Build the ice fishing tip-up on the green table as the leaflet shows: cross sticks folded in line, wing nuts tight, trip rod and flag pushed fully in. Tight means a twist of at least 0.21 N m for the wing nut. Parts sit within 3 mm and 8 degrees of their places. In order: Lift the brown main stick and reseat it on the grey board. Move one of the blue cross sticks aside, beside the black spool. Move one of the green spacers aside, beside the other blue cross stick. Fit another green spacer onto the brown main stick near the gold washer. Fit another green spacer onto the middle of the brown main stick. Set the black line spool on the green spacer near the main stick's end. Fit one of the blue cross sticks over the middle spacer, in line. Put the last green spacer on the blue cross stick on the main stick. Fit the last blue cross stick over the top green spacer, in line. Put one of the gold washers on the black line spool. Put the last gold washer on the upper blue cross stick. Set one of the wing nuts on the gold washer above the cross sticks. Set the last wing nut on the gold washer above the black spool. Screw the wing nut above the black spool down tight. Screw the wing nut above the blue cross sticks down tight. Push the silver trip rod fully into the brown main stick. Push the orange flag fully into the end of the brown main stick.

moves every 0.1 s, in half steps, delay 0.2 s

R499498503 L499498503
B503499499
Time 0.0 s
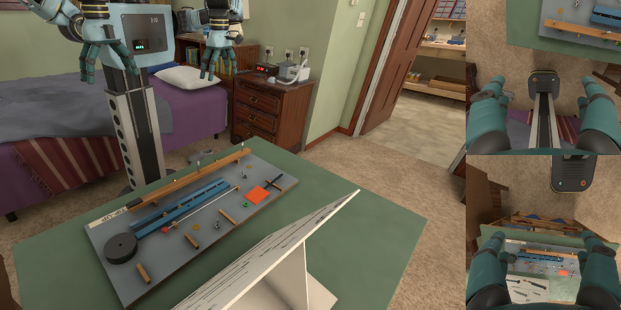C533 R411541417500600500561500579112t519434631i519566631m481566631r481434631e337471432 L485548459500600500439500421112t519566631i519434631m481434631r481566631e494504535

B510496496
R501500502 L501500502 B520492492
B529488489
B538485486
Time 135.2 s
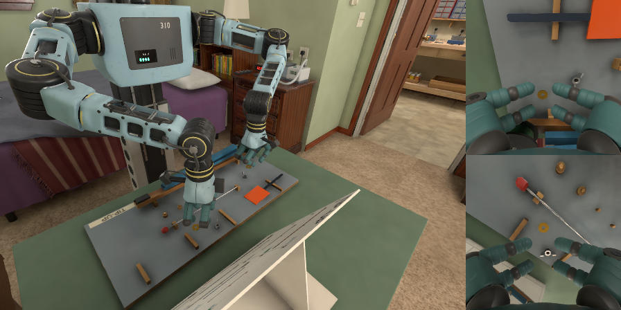C533 R480609348500600500512500599027t519478609i519522609m481522609r481478609e406534360 L516613414500600500427500432021t519518609i519481609m481481609r481518609e534528482

L499532503
L498526501
L498524501
L499516503
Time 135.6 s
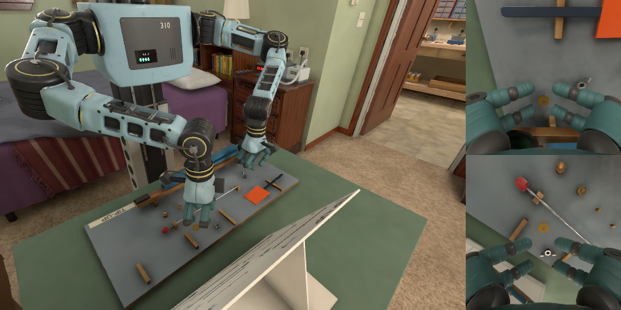C533 R480609348500600500512500599027t519478609i519522609m481522609r481478609e406534360 L516618414500600500427500432021t519518609i519481609m481481609r481518609e533530481

hold
hold
Lt500495500i500505500m500505500r500495500
hold
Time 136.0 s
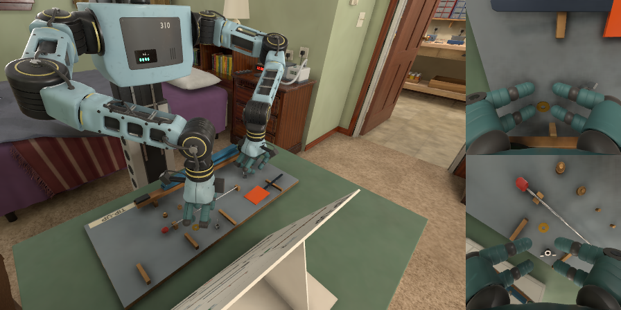C533 R479609348500600500512500599027t519478609i519522609m481522609r481478609e406534360 L516621414500600500427500432021t519518609i519482609m481482609r481519609e533532481

Lt500495500i500505500m500505500r500495500
Lt500495500i500505500m500505500r500495500
Lt500495500i500505500m500505500r500495500
Lt500495500i500505500m500505500r500495500
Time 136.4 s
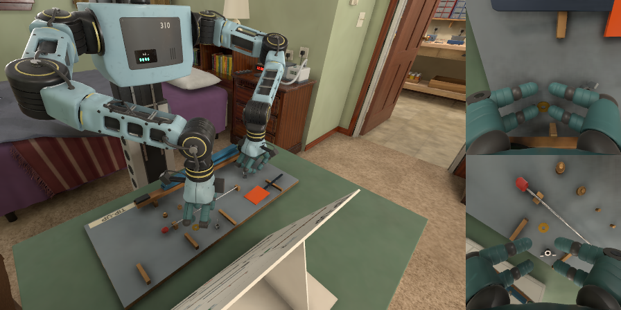C533 R480609348500600500512500599027t519478609i519522609m481522609r481478609e406534360 L516621414500600500427500432009t519512609i519487609m481487609r481513609e533532481

Lt500495500i500505500m500499500r500501500
Lt500495500i500505500m500500499r500500499
Li500505500
Lt500500499i500501499m500503499r500497499
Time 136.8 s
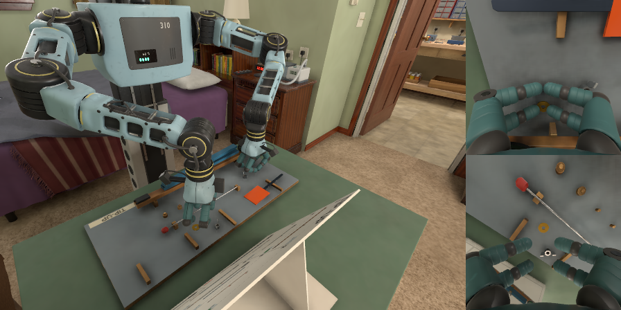C533 R479609348500600500512500599027t519478609i519522609m481522609r481478609e406534360 L516621414500600500427500432000t519507609i519492609m481487609r481513609e533532481

L499498503t500499498i500502497m500505497r500495497
L499490503
L498482501
L500476500
L500472500
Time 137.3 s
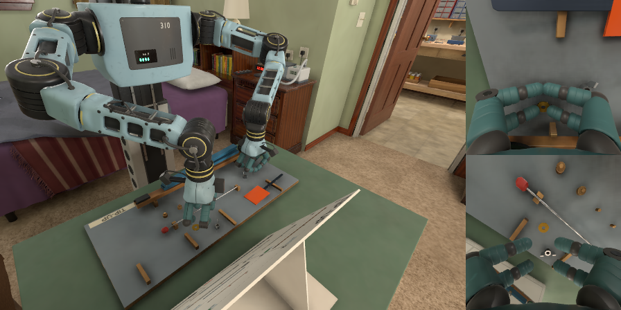C533 R480609348500600500512500599027t519478609i519522609m481522609r481478609e406534360 L516620414500600500427500432000t519506608i519493608m481487609r481513609e533532481

L499462503
L498446507
L496422519
R499498503 L496406534t500501500i500501500m500503499r500496499e517448539
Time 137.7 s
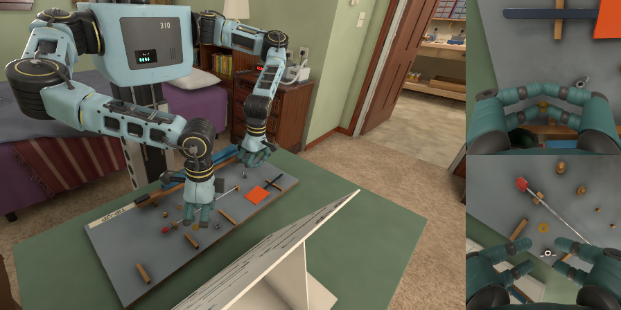C533 R480609348500600500512500599027t519478609i519522609m481522609r481478609e406534360 L516615414500600500427500432000t519506608i519493608m481487609r481513609e534530482

L492408559t500501500e519450561
L492424580t500499500
L490464581t500499500m500504498r500497498
L493496567t500498499i500502498m500506497r500495497
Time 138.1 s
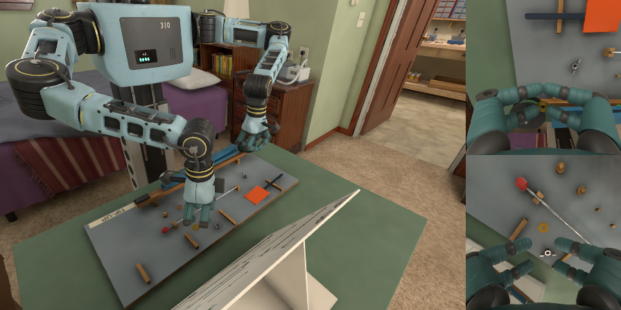C533 R480609348500600500512500599027t519478609i519522609m481522609r481478609e406534360 L515601420500600499427499432000t519507608i519493608m481487610r481512610e536522488

L494512541t500500499i500501500m500504498r500497498
Li500501500
Li500501500
Lt500499500i500501499
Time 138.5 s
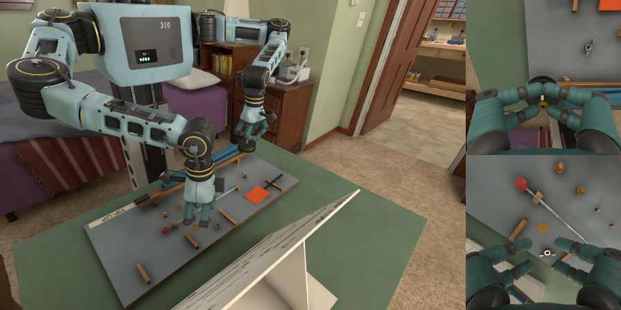C533 R480608348500600500512500599027t519478609i519522609m481522609r481478609e406534360 L514599430500600499427500432000t519507608i519493608m481487610r481512610e538520499

hold
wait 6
L499510503502502499500
L499520503
L497520503
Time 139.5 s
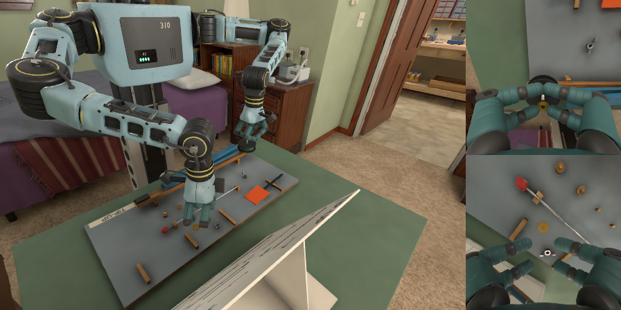C533 R480609348500600500512500599027t519478609i519522609m481522609r481478609e406534360 L514599430500600500427500432000t519507608i519493608m481487610r481512610e538521499

L496512501
hold
hold
hold
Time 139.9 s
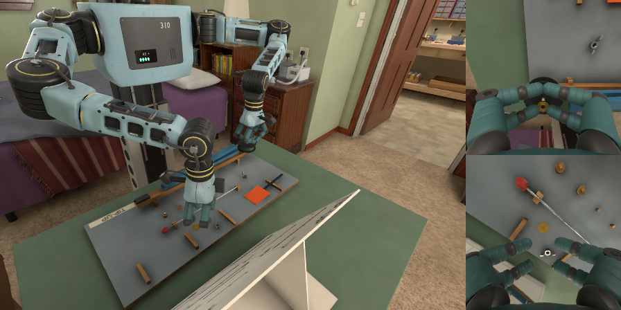C533 R480609348500600500512500599027t519478609i519522609m481522609r481478609e406534360 L514602430500600501426501432000t519507608i519493608m481487610r481512610e538522498

L498500501501498502500
hold
L498504501
L499510503
L499514503
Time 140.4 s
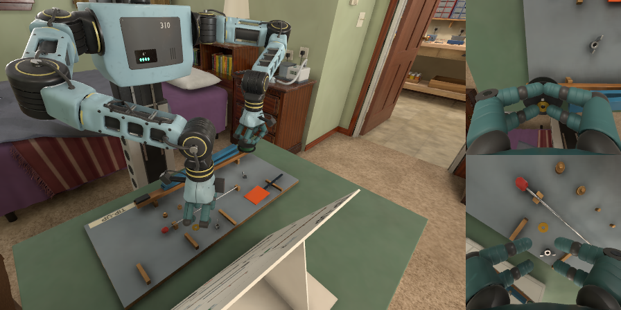C533 R480609348500600500512500599027t519478609i519522609m481522609r481478609e406534360 L514603430499600501427500432000t519507608i519493608m481487610r481512610e538522498

L499516503
L498512501
hold
L498502501
